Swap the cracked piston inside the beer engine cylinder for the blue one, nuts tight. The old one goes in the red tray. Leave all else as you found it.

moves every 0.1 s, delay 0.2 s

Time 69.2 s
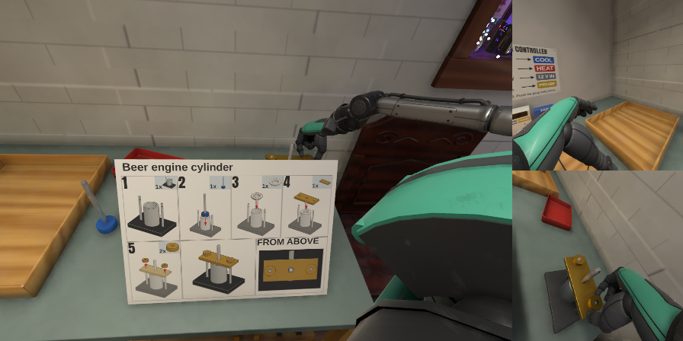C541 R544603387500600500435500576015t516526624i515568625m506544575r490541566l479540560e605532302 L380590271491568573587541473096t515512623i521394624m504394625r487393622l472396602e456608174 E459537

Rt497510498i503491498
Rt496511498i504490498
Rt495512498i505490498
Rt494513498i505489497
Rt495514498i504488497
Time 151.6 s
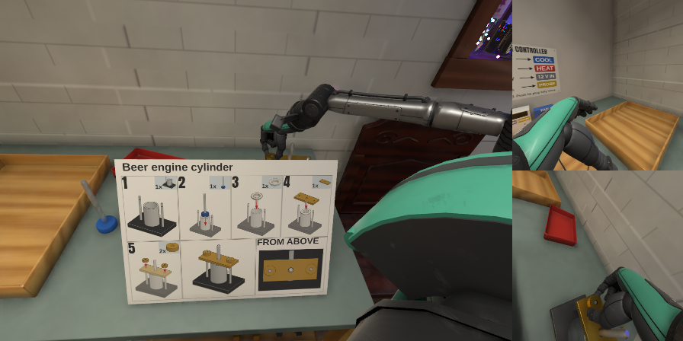C541 R518603387500600500436500577012t515528625i515565626m506545575r490541567l479540560e596537315 L380590271491568573587541473096t515512623i521394624m504394625r487393622l472396602e456608174 E459537

Rt495513498i506489497
Rt495514498i505489497
Rt497515498i504488497
Rt499515498i502488497
Rt500514499i500488498
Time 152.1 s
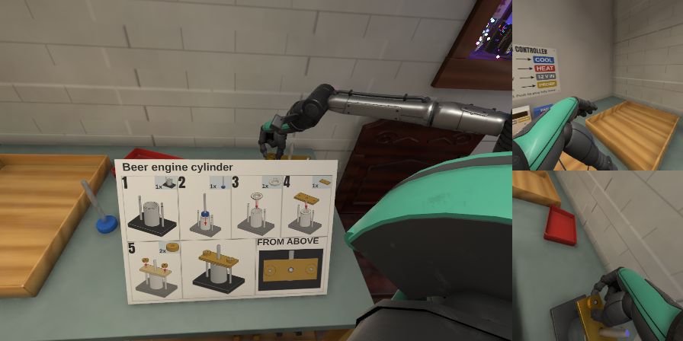C541 R518601391500600500436500577007t505531625i525562625m506545575r490541567l479540560e596535318 L380588276491568573587541473096t515512623i521394624m504394625r487393622l472396602e456606178 E459537

Rt495502499i504500500
Rt495499499i505503500
Rt496498500i503505500
Rt502493500i497507500
Rt511491500i489509500
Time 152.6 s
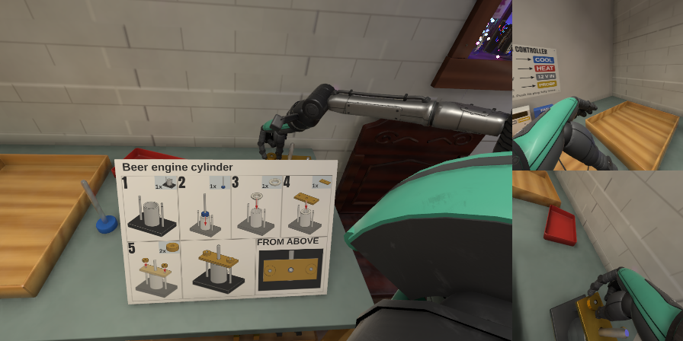C541 R518601391500600500436500577005t497533625i532561625m506545575r490541567l479540560e596535318 L380588276491568573587541473096t515512623i521394624m504394625r487393622l472396602e456606178 E459537

Rt517492500i484508500
Rt515495500i487504500
Rt509502500i493497500
Rt504509499i499490499
Rt501513498i501487498
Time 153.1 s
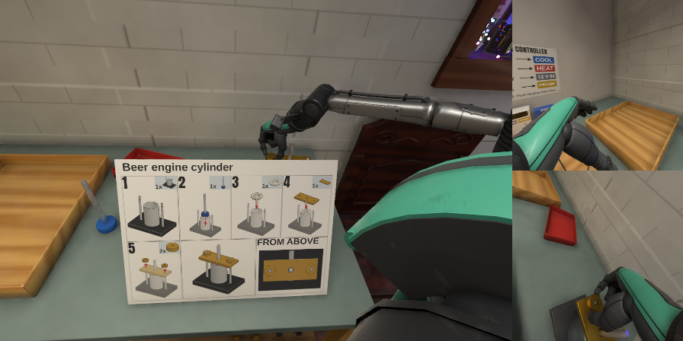C541 R518603387500600500436500577019t514524625i516570625m506545575r490541567l479540560e596537315 L380590271491568573587541473096t515512623i521394624m504394625r487393622l472396602e456608174 E459537

Rt498511498i501489498
hold
Rt497511498i503490498
Rt496512497i505490497
Rt495513498i506489497
Rt494514498i505488497
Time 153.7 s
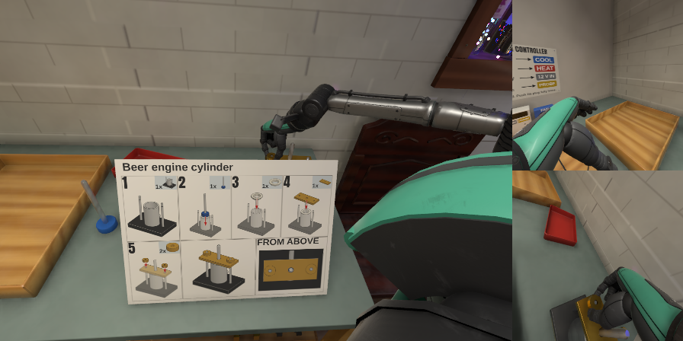C541 R518603387500600500436500577012t513528625i518564626m506545575r490541567l479540560e596537315 L380590271491568573587541473096t515512623i521394624m504394625r487393622l472396602e456608174 E459537

Rt496515498i504488497
Rt497515498i502488497
Rt500515498i501488497
Rt496503499i504498500
Rt495500499i505501500
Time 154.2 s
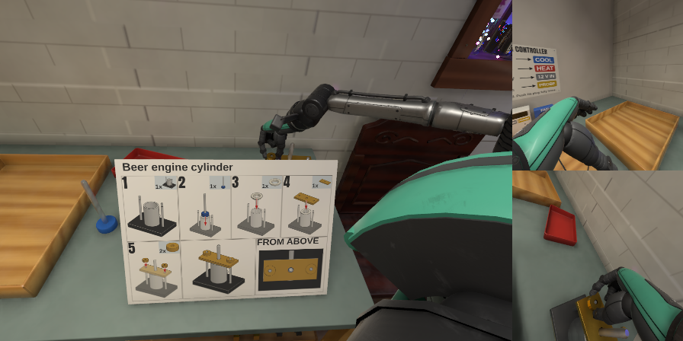C541 R518601391500600500436500577005t503532625i527560625m506545575r490541567l479540560e596535318 L380588276491568573587541473096t515512623i521394624m504394625r487393622l472396602e456606178 E459537

Rt495499499i504503500
Rt500496500i500506500
Rt508492501i493508500
Rt515491501i485508500
Rt516493500i484506500
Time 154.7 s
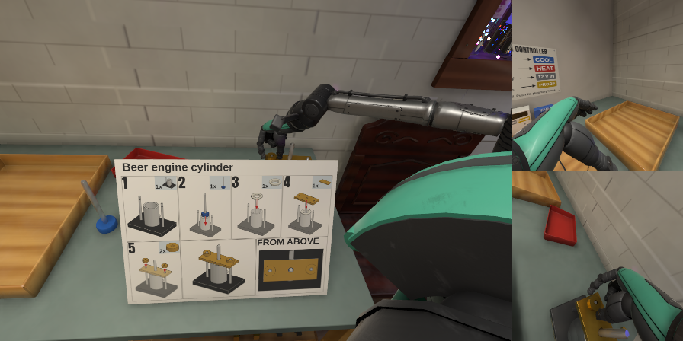C541 R517603386500600500436500576008t498531625i531563625m506545575r490541567l479540560e595537314 L379590269490568573587541473096t515512623i521394624m504394625r487393622l472396602e456608172 E459537

Rt512499500i490500500
Rt506507499i497493499
Rt502512498i501488498
Rt498512498i501488498
Ri501490498
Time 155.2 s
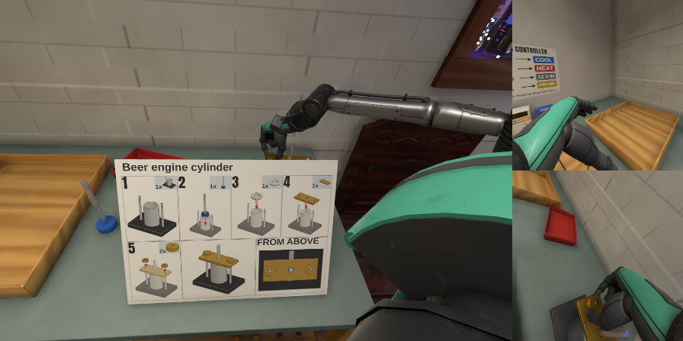C541 R518603387500600500436500577014t516527625i515566625m506545575r490541567l479540560e596537315 L380590271491568573587541473096t515512623i521394624m504394625r487393622l472396602e456608174 E459537

Rt497511498i502490498
Rt497512497i504490497
Rt495513497i505489497
Rt495514498i506489497
Rt495515498i505488497
Rt497516498i504487497
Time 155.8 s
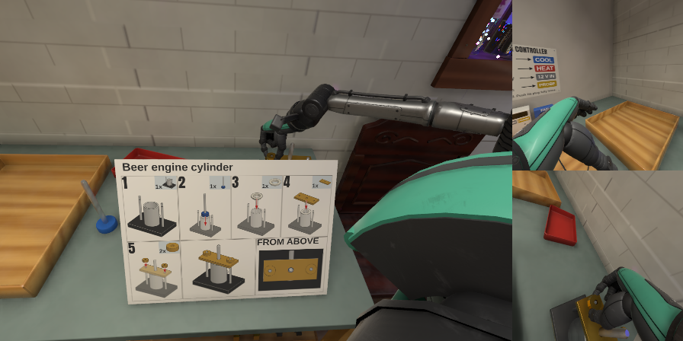C541 R518603387500600500436500577011t509529625i521564626m506545575r490541567l479540560e596537315 L380590271491568573587541473096t515512623i521394624m504394625r487393622l472396602e456608174 E459537

Rt499516498i501487497
Rt495505499i503497500
Rt495502499i503501500
Rt495500499i505503500
Rt498498500i502504500
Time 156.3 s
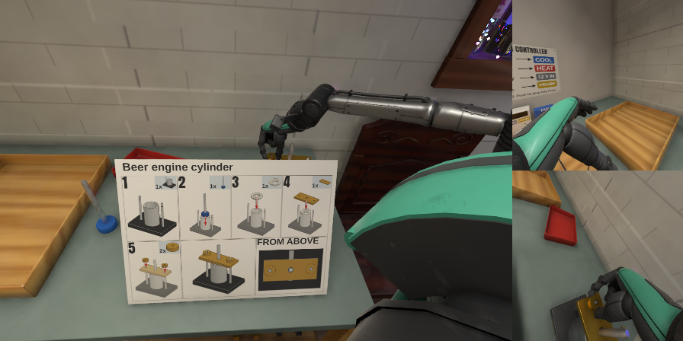C541 R518601391500600500436500577005t500533625i529560626m506545575r490541567l479540560e596535318 L380588276491568573587541473096t515512623i521394624m504394625r487393622l472396602e456606178 E459537

Rt505494500i496507500
Rt513491501i488508500
Rt517492500i484507500
Rt514496500i488503500
Rt508503499i494496499
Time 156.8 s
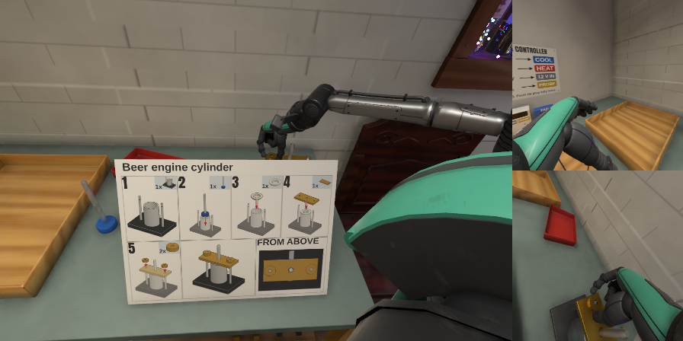C541 R518603387500600500436500577015t506527625i524568626m506545575r490541567l479540560e596537315 L380590271491568573587541473096t515512623i521394624m504394625r487393622l472396602e456608174 E459537

Rt503510498i499490498
Rt501513498i501487498
Rt497512498i501489498
Ri502490498
Rt496511498i503489498
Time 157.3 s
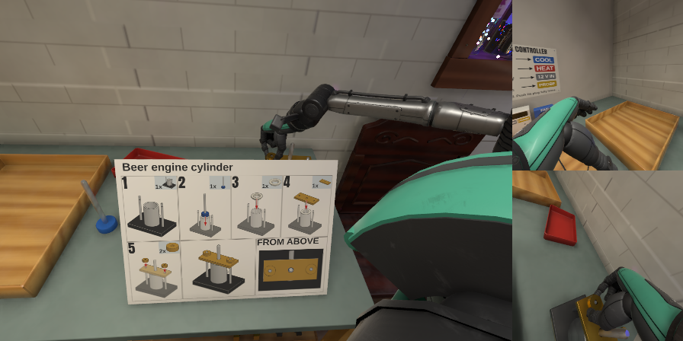C541 R518603387500600500436500577013t516528625i515566625m506545575r490541567l479540560e596537315 L380590271491568573587541473096t515512623i521394624m504394625r487393622l472396602e456608174 E459537

Rt496512497i505489497
Rt495513498i506488497
Rt495515498i505488497
Rt496515498i504487497
Rt498515498i502487497
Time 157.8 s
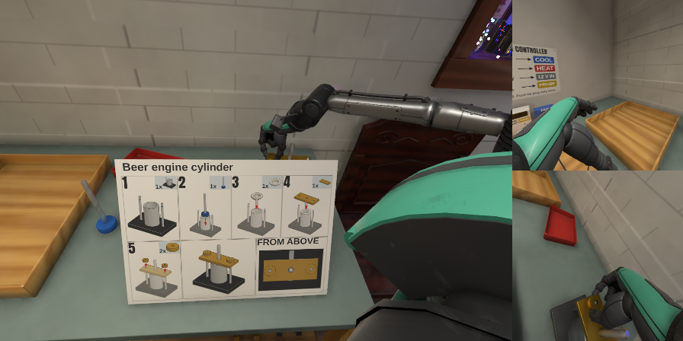C541 R518603387500600500436500577011t509529625i522564626m506545575r490541567l479540560e596537315 L380590271491568573587541473096t515512623i521394624m504394625r487393622l472396602e456608174 E459537

Rt500515498
Rt496502500i503499500
Rt495499499i504503500
Rt496498499i504504500
Rt501495500i499506500
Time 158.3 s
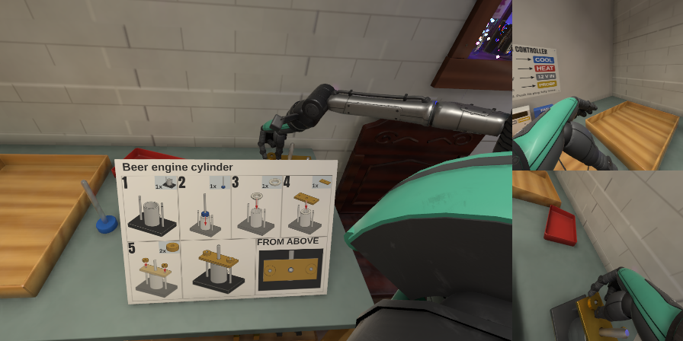C541 R518601391500600500436500577003t500533625i529559625m506545575r490541567l479540560e596535318 L380588276491568573587541473096t515512623i521394624m504394625r487393622l472396602e456606178 E459537

Rt509491500i491508500
Rt516491501i485508500
Rt516494500i485506500
Rt510501500i491499500
Rt504508499i497492499
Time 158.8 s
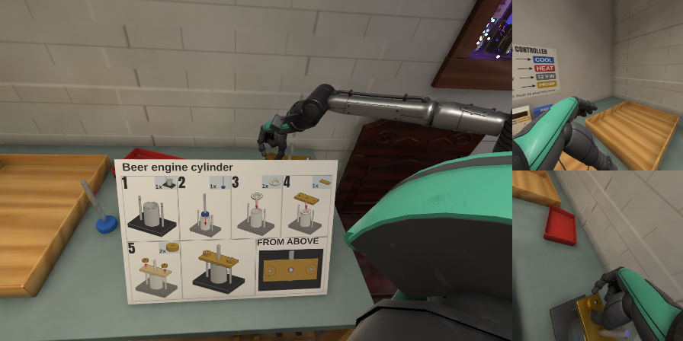C541 R518603387500600500436500577017t509525625i521569625m506545575r490541567l479540560e596537315 L380590271491568573587541473096t515512623i521394624m504394625r487393622l472396602e456608174 E459537

Rt501513498i501487498
Rt498511498i502488498
Rt498510498
Rt497510498i503490498
Rt496511498i504490497
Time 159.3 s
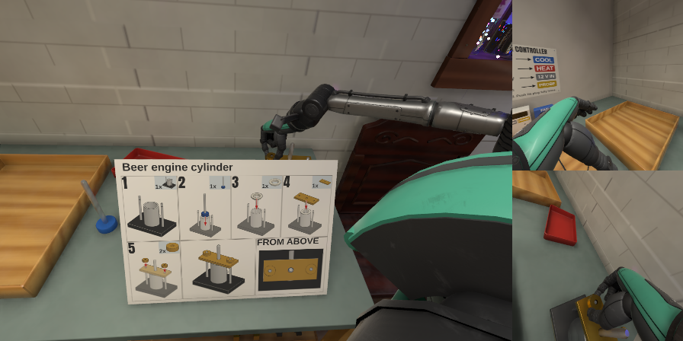C541 R518603387500600500436500577012t515528625i515565625m507545575r490541567l479540560e596537315 L380590271491568573587541473096t515512623i521394624m504394625r487393622l472396602e456608174 E459537

Rt495512498i505489497
Rt495513498i505489497
Rt496515498i504488497
Ri503488497
Rt500515498i502488497
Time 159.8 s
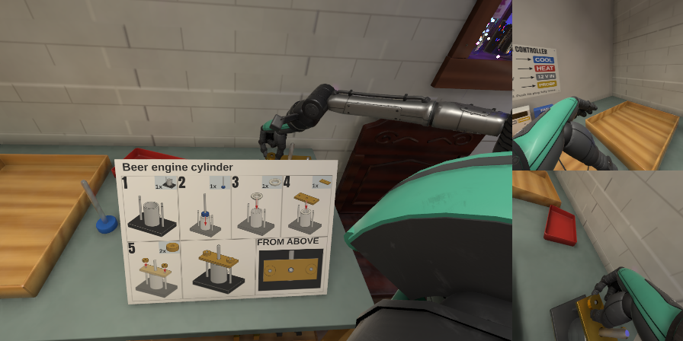C541 R518603387500600500436500577009t507530625i523563625m506545575r490541567l479540560e596537315 L380590271491568573587541473096t515512623i521394624m504394625r487393622l472396602e456608174 E459537

Rt496504499i504498500
Rt495501499i505501500
Rt494499499i504503500
Rt498496500i501505500
Rt506492501i494508500
